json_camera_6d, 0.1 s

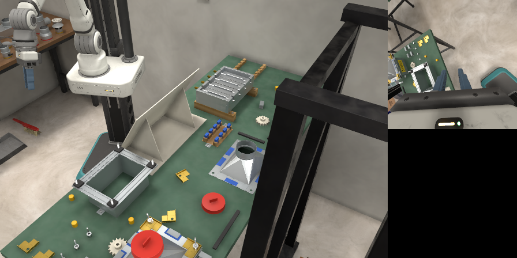R -583 -155 1275, -3 96 28, -61 -24 76, 28. Base. Camera 1051, -1 -77 -64
{"arm": {"position": [-0.583, -0.155, 1.275], "rotation": [-0.795, 0.146, -0.589, -0.606, -0.242, 0.758], "gripper": 0.028}, "base": [0.000, 0.000, 0.000]}

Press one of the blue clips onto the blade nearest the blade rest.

{"arm": {"position": [-0.584, -0.160, 1.276], "rotation": [-0.796, 0.142, -0.589, -0.605, -0.238, 0.760], "gripper": 0.028}, "base": [0.037, 0.003, 0.138]}
